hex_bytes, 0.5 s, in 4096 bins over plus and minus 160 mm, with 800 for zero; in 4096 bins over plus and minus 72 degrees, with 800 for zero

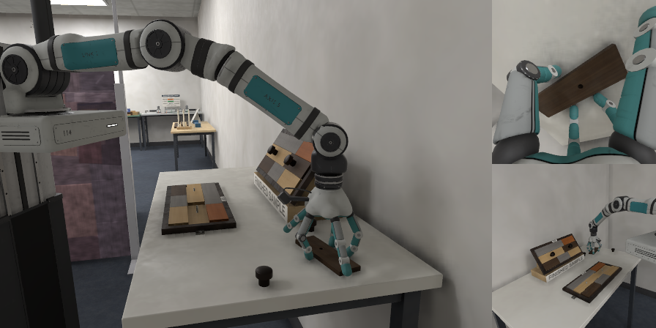R 176 350 693, 0 100 0, 92 0 40, 73, tips 0 -45 147, 113 -37 129, 26 36 146, -26 36 147, -112 -36 130. Base. Camera 364, 0 21 98, 100 2 0

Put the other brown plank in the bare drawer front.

8008008008008008009D88008648008008008007CD7C37FD83A7B37FE80F7FC80F800800800
